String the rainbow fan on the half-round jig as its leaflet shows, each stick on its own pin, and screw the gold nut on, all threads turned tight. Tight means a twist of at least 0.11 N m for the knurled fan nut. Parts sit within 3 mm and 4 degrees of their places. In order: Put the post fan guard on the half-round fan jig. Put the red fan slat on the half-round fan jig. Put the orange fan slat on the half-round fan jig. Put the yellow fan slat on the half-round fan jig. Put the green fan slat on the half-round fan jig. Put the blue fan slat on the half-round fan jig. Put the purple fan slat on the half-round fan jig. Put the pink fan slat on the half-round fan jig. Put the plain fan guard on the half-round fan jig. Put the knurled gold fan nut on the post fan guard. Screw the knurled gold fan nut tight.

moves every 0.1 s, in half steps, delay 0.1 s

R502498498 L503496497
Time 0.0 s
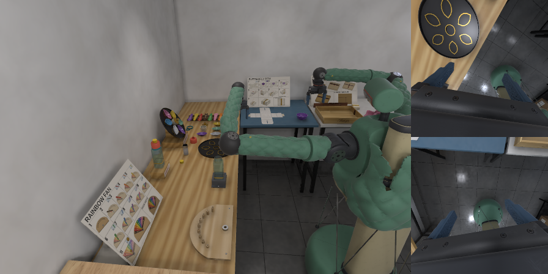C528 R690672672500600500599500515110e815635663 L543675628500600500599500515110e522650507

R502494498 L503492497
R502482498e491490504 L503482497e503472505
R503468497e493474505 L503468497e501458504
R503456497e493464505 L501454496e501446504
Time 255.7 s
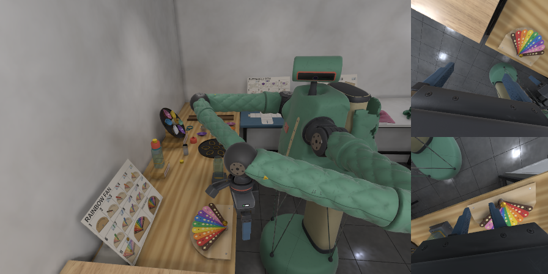C528 R529692465500600500474500403042e485621582 L517642378500600500490500600110e637617350

R503498503
hold
hold
hold
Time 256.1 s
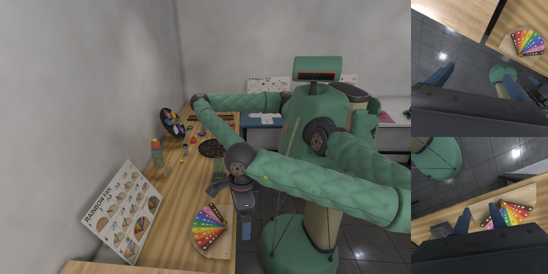C528 R530692465500600500474500403042e485621582 L517642378500600500490500600110e637616350

hold
hold
hold
hold
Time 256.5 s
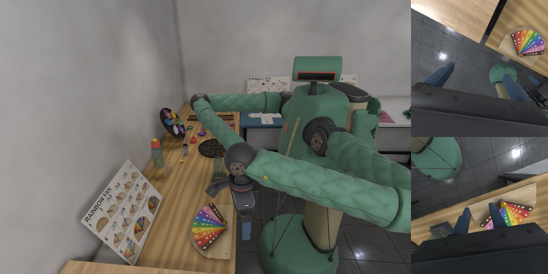C528 R530692465500600500474500403042e485621582 L517642378500600500490500600110e637616350

done
